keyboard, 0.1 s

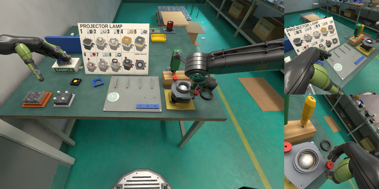R 249 431 368, 0 100 0, 87 0 50, 29, tips 15 25 124, 24 69 125, 6 69 125, -10 40 61, -22 40 55. L -297 266 337, 54 82 -21, -35 -1 -94, 96, tips 15 12 123, 21 -106 124, 4 -106 125, -13 -107 122, -28 -104 102. Base. Head -1 51. Camera 553, 0 78 63, 100 0 0

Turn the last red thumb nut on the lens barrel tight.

R> q12 index 0 1 0 ring 0 0 1 little 0 0 1
